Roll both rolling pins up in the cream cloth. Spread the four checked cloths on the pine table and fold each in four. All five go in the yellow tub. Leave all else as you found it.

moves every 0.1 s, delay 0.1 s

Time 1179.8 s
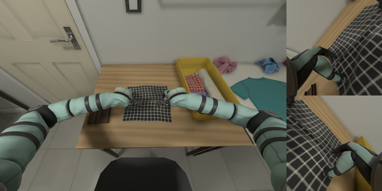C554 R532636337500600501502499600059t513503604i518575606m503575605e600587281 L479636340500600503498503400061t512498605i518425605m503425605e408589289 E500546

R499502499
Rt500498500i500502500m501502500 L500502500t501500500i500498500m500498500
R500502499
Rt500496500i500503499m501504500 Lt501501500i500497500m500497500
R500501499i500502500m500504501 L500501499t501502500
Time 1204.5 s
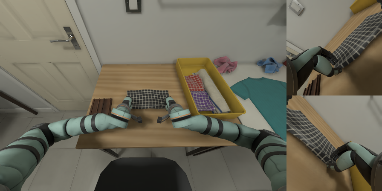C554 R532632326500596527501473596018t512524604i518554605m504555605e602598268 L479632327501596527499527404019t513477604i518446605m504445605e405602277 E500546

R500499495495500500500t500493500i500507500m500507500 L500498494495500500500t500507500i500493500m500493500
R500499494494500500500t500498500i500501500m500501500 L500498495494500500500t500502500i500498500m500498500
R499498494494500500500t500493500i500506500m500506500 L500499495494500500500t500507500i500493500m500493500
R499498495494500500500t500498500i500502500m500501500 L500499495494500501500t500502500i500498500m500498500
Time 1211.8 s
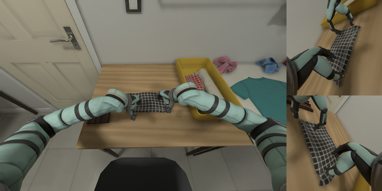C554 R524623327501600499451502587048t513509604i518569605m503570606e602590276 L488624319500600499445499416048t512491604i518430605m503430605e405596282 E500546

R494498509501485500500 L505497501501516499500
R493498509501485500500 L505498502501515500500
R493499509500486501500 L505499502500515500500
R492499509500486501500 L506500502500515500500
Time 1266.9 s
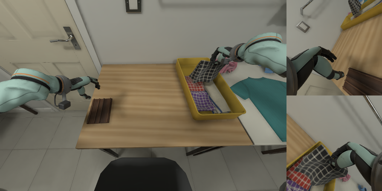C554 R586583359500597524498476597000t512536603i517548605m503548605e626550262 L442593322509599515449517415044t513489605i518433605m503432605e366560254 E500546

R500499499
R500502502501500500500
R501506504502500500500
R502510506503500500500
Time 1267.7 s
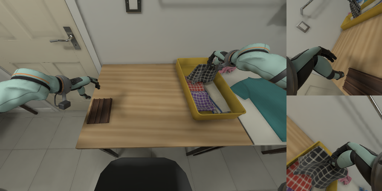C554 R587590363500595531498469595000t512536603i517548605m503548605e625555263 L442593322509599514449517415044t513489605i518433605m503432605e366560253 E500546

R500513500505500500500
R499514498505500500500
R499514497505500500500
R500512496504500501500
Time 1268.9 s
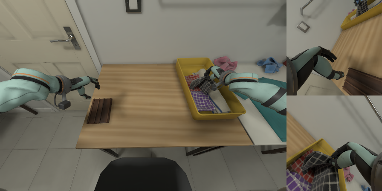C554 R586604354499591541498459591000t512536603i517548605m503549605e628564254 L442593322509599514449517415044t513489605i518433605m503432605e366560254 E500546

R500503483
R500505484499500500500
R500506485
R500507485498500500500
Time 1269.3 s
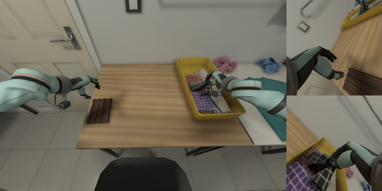C554 R586606347499592540498460592000t512536603i517548605m503549605e629563249 L442593322509599515449517415044t513489605i518433605m503432605e366560254 E500546

R500507486497500500500
R500506489497500500500
R500505492498500500500
R500502495499500500500
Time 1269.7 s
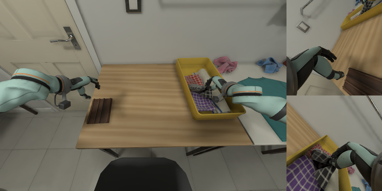C554 R587610342499593537498463593000t512536603i517548605m503549605e630562245 L442593322509599515449517415044t513489605i518433605m503432605e366560254 E500546

R500499498
hold
hold
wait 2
R499495501499500500500
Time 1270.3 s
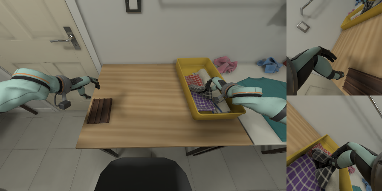C554 R587610341499593536498464593000t512536603i517548605m503549605e630562245 L442593322509599515449517415044t513489605i518433605m503432605e366560254 E500546

R499492504498500500500
R500489506498500500500
R500487507497500500500
R500485507496500499500
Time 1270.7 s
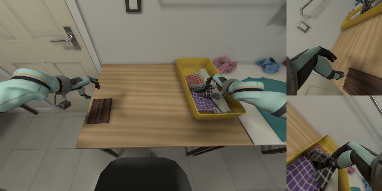C554 R586607344499594533498467594000t512536603i517548605m503549605e630560247 L442593322509599514449517415044t513489605i518433605m503432605e366560254 E500546

R500485507495500499500
R500485507495500500500
R500485506495500500500
R500484507494500500500
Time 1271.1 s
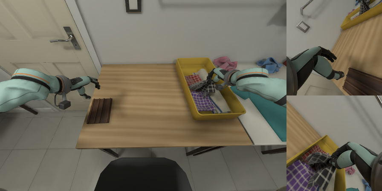C554 R586601347500597526498474597000t512536603i517548605m503549605e629556251 L442593322509599515449517415044t513489605i518433605m503432605e366560254 E500546

R499484507493500500500
R499485506492500500500
R499484505492500500500
R499484503492500499500
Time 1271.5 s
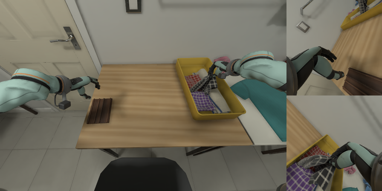C554 R586595350500599515498485599000t512536603i517548605m503549605e628553257 L442593322509599515449517415044t513489605i518433605m503432605e366560254 E500546

R499484502492500499500
R499483502491500500500
R499484501491501500500
R499487500493500500500
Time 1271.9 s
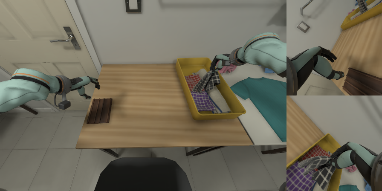C554 R586588351500600501498499600000t512536603i517547605m503549605e625550263 L442593322509599515449517415044t513489605i518433605m503432605e366560254 E500546

R499489500495500500500
hold
hold
hold
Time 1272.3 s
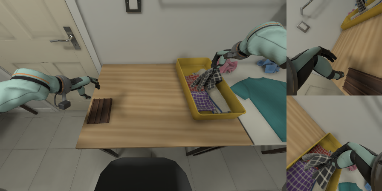C554 R586585351500600495498505600000t512536603i517547605m503549605e624549266 L442593322509599514449517415044t513489605i518433605m503432605e366560253 E500546

hold
hold
hold
hold
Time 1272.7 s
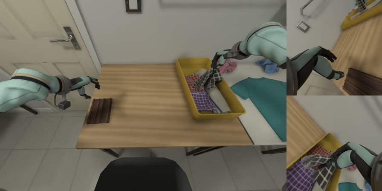C554 R586585351500600495498505600000t512536603i517547605m503549605e624549266 L442593322509599514449517415044t513489605i518433605m503432605e366560253 E500546

hold
hold
hold
hold
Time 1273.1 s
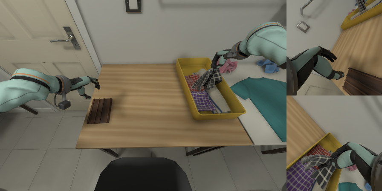C554 R586585351500600495498505600000t512536603i517547605m503549605e624549266 L442593322509599515449517415044t513489605i518433605m503432605e366560254 E500546

hold
hold
hold
hold
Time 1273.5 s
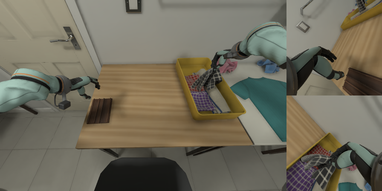C554 R586585351500600495498505600000t512536603i517547605m503549605e624549266 L442593322509599514449517415044t513489605i518433605m503432605e366560253 E500546

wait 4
R500498494497499499500
R501498489494498499500
R501499485493497500500
R501500482491496500500
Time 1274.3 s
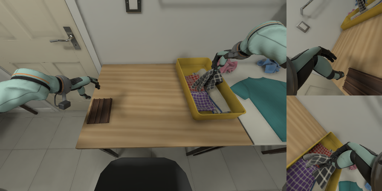C554 R586585349501600491497509600000t512536603i517547605m503548605e624548266 L442593322509599514449517415044t513489605i518433605m503432605e366560253 E500546

R502500482491497499500
R501501483492497499500
R501502483492498500500
R501502484492498500500
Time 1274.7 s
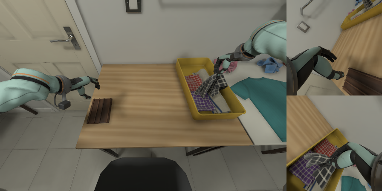C554 R586586341503598478492522597000t512536603i517547605m503548605e625546264 L442593322509599515449517415044t513489605i518433605m503432605e366560254 E500546

R500502485493498499500
R500503486494499499500
R501504486495499499500
R501505487495499499500
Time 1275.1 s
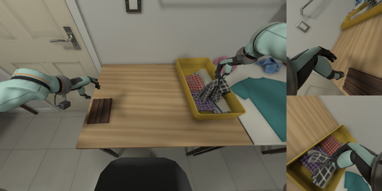C554 R587588334504595468490532594000t512536603i517547605m503548605e625544262 L442593322509599514449517415044t513489605i518433605m503432605e366560254 E500546

R500504490496499500500
R500502493
R500500496499500500500
R500499498
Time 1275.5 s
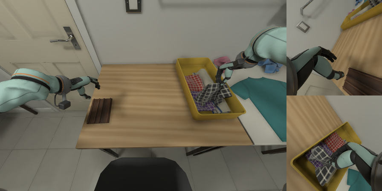C554 R587590330505593463488537592000t512536603i517547605m503548605e626544261 L442593322509599514449517415044t513489605i518433605m503432605e366560254 E500546

hold
hold
hold
hold
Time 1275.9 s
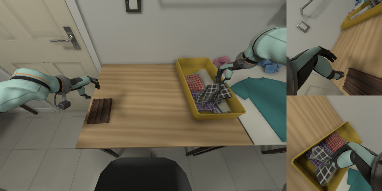C554 R587590330505593463489538592000t512536603i517547605m503548605e626544261 L442593322509599514449517415044t513489605i518433605m503432605e366560254 E500546

hold
hold
hold
hold
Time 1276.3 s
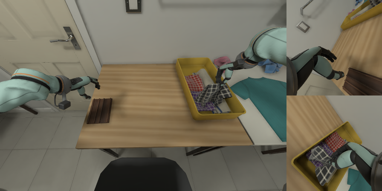C554 R587590330505593463489538592000t512536603i517547605m503548605e626544261 L442593322509599515449517415044t513489605i518433605m503432605e366560254 E500546

hold
hold
hold
hold
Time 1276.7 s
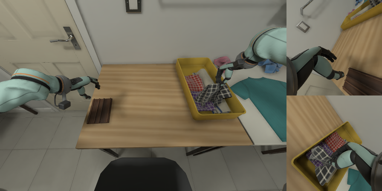C554 R587590330505593463489538592000t512536603i517547605m503548605e626544261 L442593322509599515449517415044t513489605i518433605m503432605e366560254 E500546

hold
hold
hold
hold
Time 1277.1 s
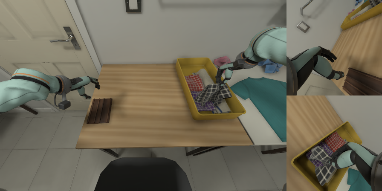C554 R587590330505593463489538592000t512536603i517547605m503548605e626544261 L442593322509599515449517415044t513489605i518433605m503432605e366560254 E500546

hold
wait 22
R499502498500497500500
R499505497499493500500
R500507497499490499500
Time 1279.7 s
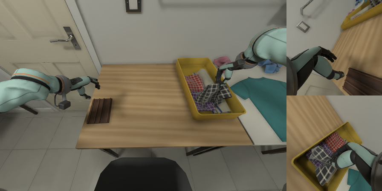C554 R587591330506593463487538592000t512536603i517547605m503548605e626544261 L442593322509599515449517415044t513489605i518433605m503432605e366560254 E500546

R500509497499489499500
R499510498498491500500
R499509499498493500500
R500508500499496500500
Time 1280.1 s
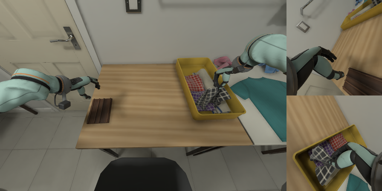C554 R587595329512592462474540588000t513536603i517547605m503548604e626547262 L442593322509599515449517415044t513489605i518433605m503432605e366560254 E500546

R500507501499498499500
R500507505
R499506508
R499506510499500500500
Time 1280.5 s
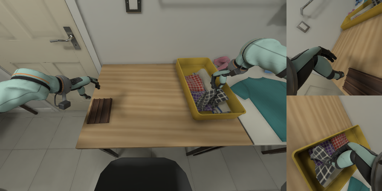C554 R587599330514591461470542586000t513536603i517547605m503548604e625549264 L442593322509599515449517415044t513489605i518433605m503432605e366560254 E500546

R500506510
R500506510500501500500
R500506510
R501506510501501500500
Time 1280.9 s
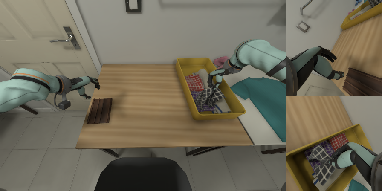C554 R587603335514590460471543586000t513536603i517547605m503548604e623553268 L442593322509599514449517415044t513489605i518433605m503432605e366560253 E500546

R500506510501502500500
R500505508
R500503506500501499500
hold
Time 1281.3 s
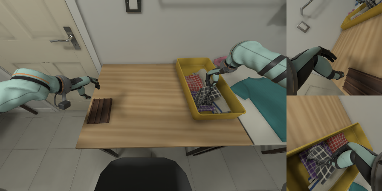C554 R587606340513591460472542586000t513536603i517547605m503548604e620556271 L442593322509599515449517415044t513489605i518433605m503432605e366560253 E500546

hold
hold
hold
hold
R500501502500501500500
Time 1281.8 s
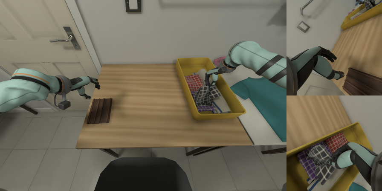C554 R587606341513590460473543586000t513536603i517547605m503548604e620556272 L442593322509599515449517415044t513489605i518433605m503432605e366560253 E500546

R500503505499501500500
R500505508498502499500
R500507510497502499500
R499507511497502499500
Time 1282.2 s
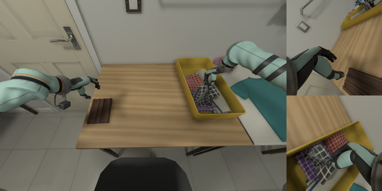C554 R587608342513590458474544586000t513536603i517547605m503548604e618557275 L442593322509599515449517415044t513489605i518433605m503432605e366560254 E500546

R500507510498503499500
R500508509499503500500
R500508509499503500500
R500508509499504499500
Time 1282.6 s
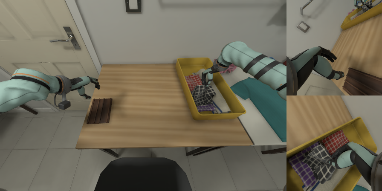C554 R587612348512588454479548585000t513536603i517547605m503548604e614560280 L442593322509599514449517415044t513489605i518433605m503432605e366560253 E500546

R500509509499504499500
R501509509499504500500
R500509508500504500500
R500507506500503500500
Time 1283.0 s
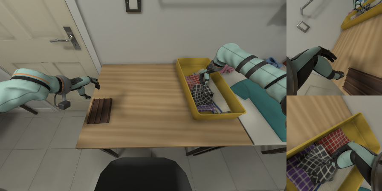C554 R587617352509587451484550585000t513536603i517547605m503548604e609563284 L442593322509599515449517415044t513489605i518433605m503432605e366560253 E500546

R501504504500502500500
R500502501
R500499499501501499500
R500498499
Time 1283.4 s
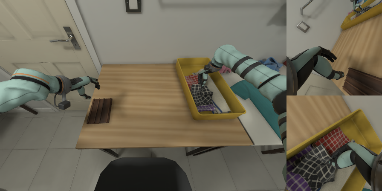C554 R587620355507586450487550585000t513536603i517547605m503548604e607564286 L442593322509599515449517415044t513489605i518433605m503432605e366560253 E500546

R500498499500500500500
hold
hold
hold
